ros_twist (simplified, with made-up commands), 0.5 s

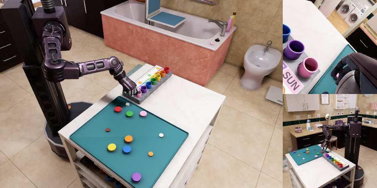R 452 -427 75, 1 0 -100, 81 -59 1, 19, tips 14 17 91, 14 62 92, 5 37 62, -8 34 55, -18 33 50. Base. Camera 365 -1249 823, 13 73 -67, 99 -16 1

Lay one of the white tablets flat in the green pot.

twist: {linear: {x: -0.028, y: -0.016, z: -0.065}, angular: {x: 0.00, y: 0.00, z: -0.02}}
gripper: {position: 0.020}
thumb: {thumb_x: 0.000, thumb_y: 0.000, thumb_z: 0.000}
index: {index_x: 0.000, index_y: 0.000, index_z: 0.000}
middle: {middle_x: 0.000, middle_y: 0.000, middle_z: 0.000}
ring: {ring_x: 0.000, ring_y: 0.000, ring_z: 0.000}
little: {little_x: 0.000, little_y: 0.000, little_z: 0.000}
cmd_vel: {linear: {x: 0.000, y: 0.000}, angular: {z: 0.000}}
